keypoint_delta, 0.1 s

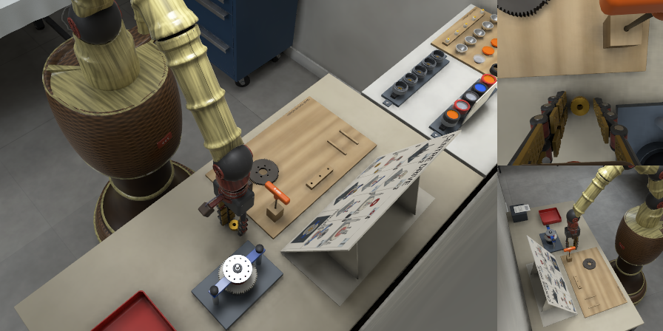R -24 1017 512, 0 100 0, 69 0 -73, 41. Base. Camera 1039, 1 83 56, 100 -1 0

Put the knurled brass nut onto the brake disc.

R500499500528501471473501530 B500500500
